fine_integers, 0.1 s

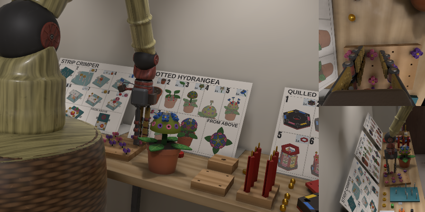R 539 241 49, -1 0 -100, -87 -50 1, 33. Base. Camera -255 -707 412, 67 72 -19, 74 -66 8
53903,24115,4881,27150,-15729,-173,3344,0,0,0

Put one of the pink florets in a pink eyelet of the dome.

53894,24088,4932,27159,-15722,-166,2146,2,5,3
